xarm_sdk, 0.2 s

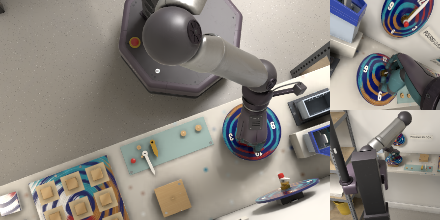R 480 -166 55, 0 0 -100, 81 -58 0, 15, tips 17 25 106, 18 68 107, 6 43 74, -10 40 65, -22 39 59. Base. Camera 411 -420 1320, -10 8 -99, 61 79 1
arm.set_servo_cartesian([480.5, -166.2, 55.3, -179.8, 0.1, 54.4])
arm.set_gripper_position(135)
arm.move_thumb(17.2, 25.4, 106.4)
arm.move_index(17.7, 67.8, 107.2)
arm.move_middle(6.5, 43.5, 73.7)
arm.move_ring(-9.9, 40.2, 65.5)
arm.move_little(-21.5, 38.7, 58.7)
base.move(0.0, 0.0, 0.0)

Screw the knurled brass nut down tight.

arm.set_servo_cartesian([481.5, -166.1, 54.7, -179.9, -0.4, 89.4])
arm.set_gripper_position(136)
arm.move_index(17.8, 67.0, 107.6)
arm.move_middle(6.5, 43.5, 73.9)
arm.move_ring(-9.9, 40.2, 65.8)
arm.move_little(-21.4, 38.7, 59.3)
